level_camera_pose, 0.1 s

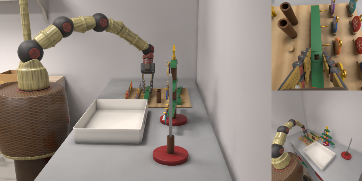R 62 518 1917, -5 87 -50, -100 0 10, 27. Base. Camera 1410, -1 26 97, 100 3 0
R516629729495587450400500510027 B500500500

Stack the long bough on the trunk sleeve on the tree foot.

R516621729495587450401500510019
